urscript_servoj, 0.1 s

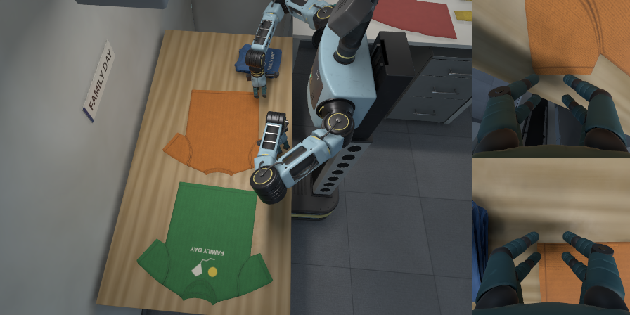R joints 66 58 -95 128 74 -82 -19, 296 -180 827, -18 -1 -98, -1 100 -1, 34, tips 19 -26 131, 19 25 131, -19 25 131, -19 -25 131. L joints 79 45 -115 140 -114 69 41, 217 99 828, -14 -10 -99, 53 -85 1, 35, tips 19 26 131, 19 -25 131, -19 -25 131, -19 25 131. Torso joints 700. Base. Camera 353 767 2039, 3 -44 -90, -100 -6 0
servoj([1.1531, 1.0140, -1.6552, 2.2373, 1.2856, -1.4318, -0.3251]) # right
rq_move(177) # right
set_thumb([0.019, -0.026, 0.131]) # right
set_index([0.019, 0.025, 0.131]) # right
set_middle([-0.019, 0.025, 0.131]) # right
set_ring([-0.019, -0.025, 0.131]) # right
servoj([1.3730, 0.7819, -2.0088, 2.4375, -1.9861, 1.2052, 0.7072]) # left
rq_move(176) # left
set_thumb([0.019, 0.026, 0.131]) # left
set_index([0.019, -0.025, 0.131]) # left
set_middle([-0.019, -0.025, 0.131]) # left
set_ring([-0.019, 0.025, 0.131]) # left
set_torso([0.700])
set_base([0.000, 0.000, 0.0000])

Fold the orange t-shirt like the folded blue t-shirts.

servoj([1.1287, 1.0040, -1.6717, 2.2202, 1.2529, -1.4084, -0.3244]) # right
set_thumb([0.019, -0.025, 0.132]) # right
servoj([1.3430, 0.7692, -2.0309, 2.4150, -2.0305, 1.1883, 0.7141]) # left
set_ring([-0.019, 0.026, 0.131]) # left
set_base([0.000, 0.000, 0.0001])
